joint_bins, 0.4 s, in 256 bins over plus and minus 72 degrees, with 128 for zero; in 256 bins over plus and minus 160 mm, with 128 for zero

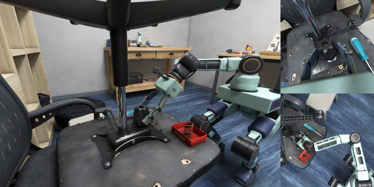R joints 52 94 98 107 49 -78 62, 702 -34 626, 69 -10 -71, -13 -99 2, 77. Torso joints 20. Base. Camera 942 390 886, -45 -83 -33, -88 47 0

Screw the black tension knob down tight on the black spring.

141 131 133 114 173 157 46 142 126 128 128 128
